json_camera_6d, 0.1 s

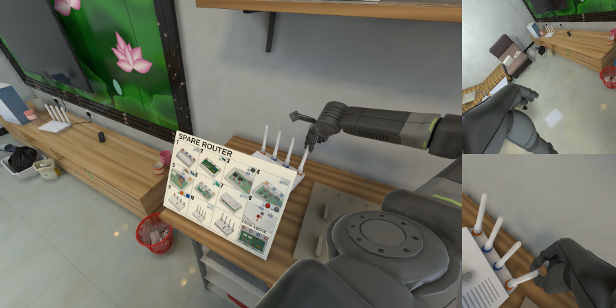R 306 -26 735, -1 74 67, 34 -63 70, 0, tips 8 39 124, 25 52 126, 6 45 69, -10 42 62, -21 41 56. L -513 235 44, -1 75 66, 76 44 -48, 96, tips 15 12 123, 21 -106 124, 4 -106 125, -13 -107 122, -28 -104 102. Base. Head -39 40. Camera 638, 1 -75 -66
{"right": {"position": [0.306, -0.026, 0.735], "rotation": [-0.939, -0.237, 0.250, 0.345, -0.629, 0.696], "gripper": 0.000, "thumb": [0.008, 0.039, 0.124], "index": [0.025, 0.052, 0.126], "middle": [0.006, 0.045, 0.069], "ring": [-0.010, 0.042, 0.062], "little": [-0.021, 0.041, 0.056]}, "left": {"position": [-0.513, 0.235, 0.044], "rotation": [0.652, -0.494, 0.576, 0.758, 0.438, -0.482], "gripper": 0.096, "thumb": [0.015, 0.012, 0.123], "index": [0.021, -0.106, 0.124], "middle": [0.004, -0.106, 0.125], "ring": [-0.013, -0.107, 0.122], "little": [-0.028, -0.104, 0.102]}, "base": [0.000, 0.000, 0.000], "head": [-0.686, 0.700]}

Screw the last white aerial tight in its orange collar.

{"right": {"position": [0.306, -0.025, 0.735], "rotation": [-0.939, -0.237, 0.250, 0.345, -0.629, 0.697], "gripper": 0.000, "thumb": [0.017, 0.045, 0.123], "index": [0.022, 0.043, 0.122], "middle": [0.006, 0.045, 0.069], "ring": [-0.010, 0.042, 0.062], "little": [-0.021, 0.041, 0.055]}, "left": {"position": [-0.514, 0.235, 0.044], "rotation": [0.652, -0.494, 0.576, 0.758, 0.438, -0.483], "gripper": 0.096, "thumb": [0.015, 0.012, 0.123], "index": [0.021, -0.106, 0.124], "middle": [0.004, -0.106, 0.125], "ring": [-0.013, -0.107, 0.122], "little": [-0.028, -0.104, 0.102]}, "base": [0.000, 0.000, 0.000], "head": [-0.686, 0.700]}
